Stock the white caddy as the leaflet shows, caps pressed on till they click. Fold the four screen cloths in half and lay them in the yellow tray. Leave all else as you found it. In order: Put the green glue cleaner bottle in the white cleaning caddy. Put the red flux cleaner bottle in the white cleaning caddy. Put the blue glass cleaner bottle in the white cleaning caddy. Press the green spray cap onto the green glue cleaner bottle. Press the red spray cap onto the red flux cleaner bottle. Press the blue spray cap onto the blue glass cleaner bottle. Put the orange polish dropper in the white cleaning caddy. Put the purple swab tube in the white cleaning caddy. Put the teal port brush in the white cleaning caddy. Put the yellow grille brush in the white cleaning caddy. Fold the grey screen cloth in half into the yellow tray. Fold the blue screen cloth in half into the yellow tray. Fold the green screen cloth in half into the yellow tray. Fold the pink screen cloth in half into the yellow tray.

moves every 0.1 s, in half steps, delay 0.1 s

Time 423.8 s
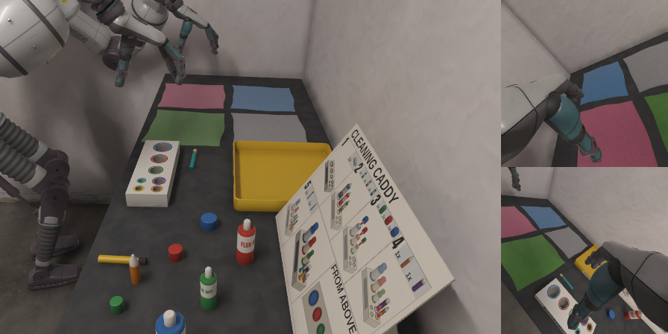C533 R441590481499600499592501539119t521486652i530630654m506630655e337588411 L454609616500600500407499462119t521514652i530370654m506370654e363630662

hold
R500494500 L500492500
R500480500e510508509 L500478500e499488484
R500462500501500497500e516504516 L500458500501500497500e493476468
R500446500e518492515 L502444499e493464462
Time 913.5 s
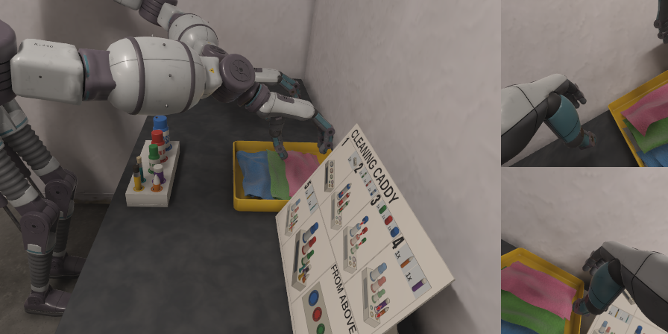C533 R537618450530595501595470502074t521511653i530605655m506605654e397553394 L529624524553585502415553497074t521489653i530395654m506395655e419572620

R472476503500500500500 L470512546500500487500e475514549
R472476503 L470516548500500487500e470516548
R473478503 L470516546502500487500
R473478503 L470516546502500487500
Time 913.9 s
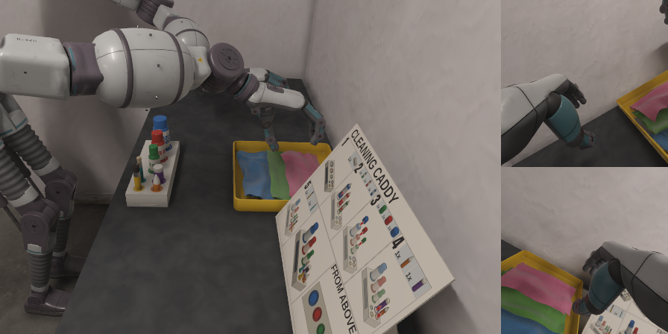C533 R530612451531595501595469502074t521511653i530605655m506605654e392551388 L522626535562578502422563498074t521489653i530395654m506395655e412575633

R472480503 L470516546500500487500
R475480502500500500500 L474512541500500487500e473510537
R480482503 L478510533501500489500
R486486503 L484510527502500493500
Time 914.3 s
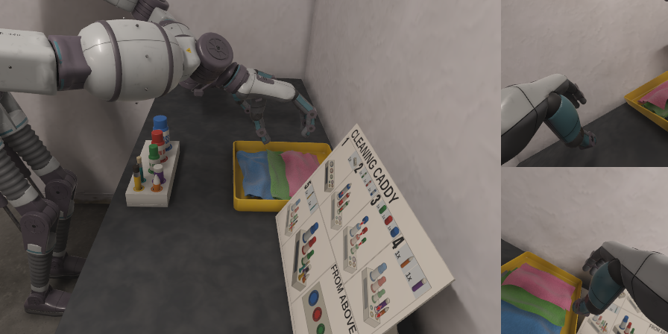C533 R525608452531595501595469502074t521511653i530605655m506605654e389549385 L517628544569572502428569498074t521489653i530395654m506395655e406578641

R489492499 L488510519501500496500
L494504508
hold
hold
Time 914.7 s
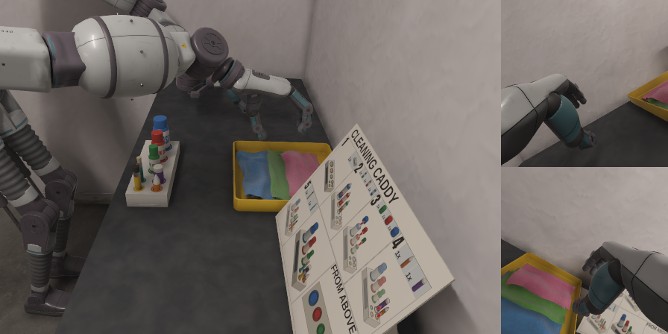C533 R523607452531595501595469502074t521511653i530605655m506605654e388548385 L515630546571571502429571498074t521489653i530395654m506395655e404579643

hold
hold
L503502501
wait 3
R499500503
R496500506 B501498500
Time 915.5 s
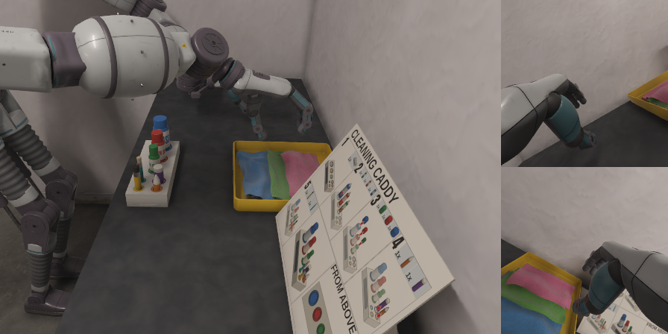C533 R523607452531595501595469502074t521511653i530605655m506605654e388548385 L515630546571571502429571498074t521489653i530395654m506395655e404579643

R495500510e499494498 B503495500
R494500513 B504492500
R493502515 B505490500
R488504519 B505489500
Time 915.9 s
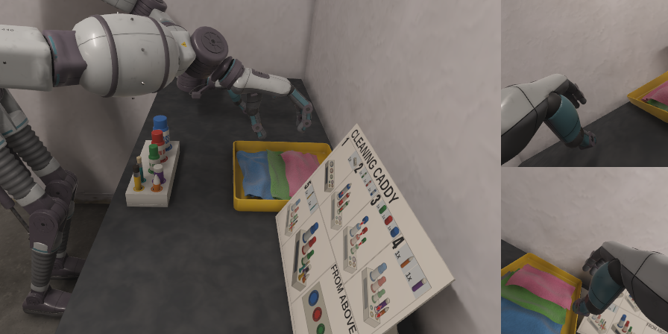C533 R523606452531595501595469502074t521511653i530605655m506606654e389548383 L516630545571571502429571498074t521489653i530395654m506395655e405579642

R487500524 B506488500
R486498526 B506487500
R486500526 B507486500
R485502524 B507486500
